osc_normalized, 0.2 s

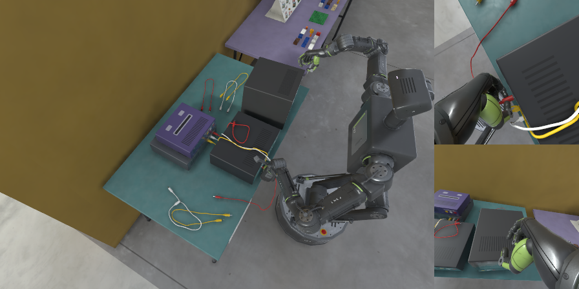R 379 -338 414, 21 37 -91, 87 -50 -1, 11, tips 17 29 106, 17 66 108, 6 44 74, -10 40 66, -21 39 59. L 447 111 74, 6 -73 -68, -17 -68 71, 1, tips 17 -34 106, 19 -55 109, 7 -45 63, -10 -43 56, -22 -42 51. Base. Camera 525 784 1391, 15 -49 -86, -96 -28 0

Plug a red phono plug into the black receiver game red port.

[0.002, -0.001, -0.001, 0.000, 0.000, 0.000, 0.77, 0.000, 0.000, 0.000, 0.000, 0.000, 0.000, 0.000, 0.000, 0.000, 0.000, 0.000, 0.000, 0.000, 0.000, 0.000, 0.000, 0.000, 0.000, 0.000, 0.000, 0.000, 1.00, 0.000, 0.000, 0.000, 0.000, 0.000, 0.000, 0.000, 0.000, 0.000, 0.000, 0.000, 0.000, 0.000, 0.000, 0.000, 0.000, 0.000, 0.000]
